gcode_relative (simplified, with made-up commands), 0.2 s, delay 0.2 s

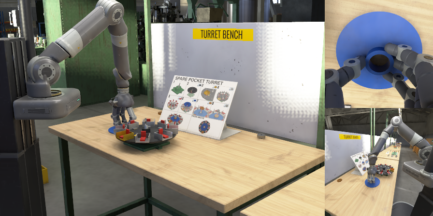R 309 422 892, 0 0 -100, -79 62 0, 49, tips 0 -36 176, 30 19 177, 0 36 178, -30 19 178. Base. Camera 675 -1547 1450, -8 97 -23, 100 8 -3

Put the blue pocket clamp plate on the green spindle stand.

G91 G1 X3.5 Y-7.1 Z40.1 A0.0 B-0.1 C-0.5 S33.9
M100 (thumb) 0.0 4.0 -2.0
M100 (index) 0.0 -2.0 -0.9
M100 (middle) 0.0 -3.0 0.0
M100 (ring) 0.0 -2.0 -1.0
